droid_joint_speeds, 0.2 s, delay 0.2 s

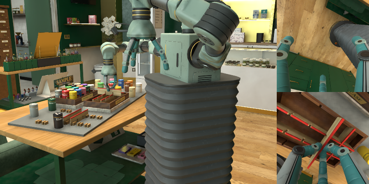R joints 109 95 -112 128 -127 108 -51, 292 -455 109, -1 0 -100, -64 -77 0, 0, tips 0 -10 146, 4 4 145, -6 4 145. L joints 118 56 -81 118 -114 141 -76, 363 270 347, 0 0 -100, 0 -100 0, 142, tips 0 82 147, 71 -41 147, -71 -41 147. Torso joints 392. Base. Camera 685 1097 470, -34 -91 -23, -94 35 0

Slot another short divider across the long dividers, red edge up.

[-0.10, -0.02, -0.09, -0.02, 0.00, -0.22, 0.11, 0.82, 0.000, 0.000, 0.000, 0.000, 0.000, 0.000, 0.000, 0.000, 0.000, 0.00, 0.00, 0.00, -0.01, 0.00, 0.00, 0.00, 0.00, 0.000, 0.000, 0.000, 0.000, 0.000, 0.000, 0.000, 0.000, 0.000, 0.000, 0.000, 0.000, 0.00]
